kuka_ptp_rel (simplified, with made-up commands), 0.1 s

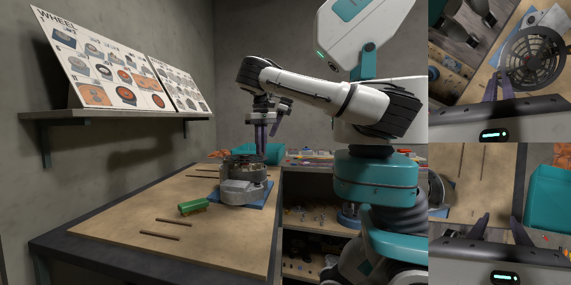R joints 115 76 -86 122 -84 93 -141, 428 -320 1064, 38 5 -93, 14 -99 0, 60. L joints 113 7 -95 88 -68 88 43, 406 -34 1010, 0 0 -100, 60 80 0, 12. Torso joints 329. Base. Camera 154 806 1153, 50 -86 -11, -87 -50 -3

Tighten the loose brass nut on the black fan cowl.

L: PTP_REL {A1 -1.06, A2 0.02, A3 1.26, A4 0.01, A5 -1.08, A6 1.05, A7 -11.82}
L: GRIP(0.0)
